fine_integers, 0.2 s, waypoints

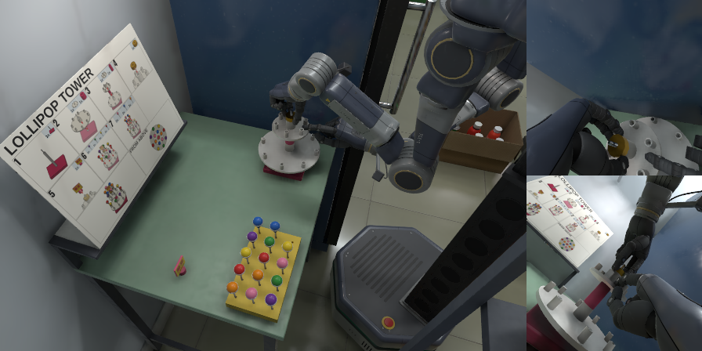R 363 194 897, 77 32 -55, 44 36 82, 0, tips 33 78 95, 29 110 121, 6 40 64, -10 37 59, -22 38 55. L 421 251 982, 0 0 -100, -97 24 0, 26, tips 14 -23 124, 24 -64 126, 6 -64 126, -10 -40 66, -21 -39 59. Base. Camera -102 799 1652, 48 -41 -78, -66 -75 -1
36302,19387,89724,11407,20435,9869,0,3317,7796,9505,2875,10983,12129,558,4019,6401,-1004,3736,5854,-2229,3773,5465,42145,25080,98202,19315,-24748,-36,2614,1448,-2255,12415,2426,-6376,12618,611,-6362,12568,-985,-4001,6609,-2145,-3897,5934,0,0,0

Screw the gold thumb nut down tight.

36181,19164,88651,11372,20689,9511,0,3321,7812,9463,2675,8688,12534,568,4067,6397,-1004,3736,5886,-2148,3690,5577,42140,25135,98149,18322,-25478,-39,944,1648,-3755,12115,2326,-5576,12318,611,-5863,12268,-985,-4000,6409,-2145,-3897,5834,76,53,-10
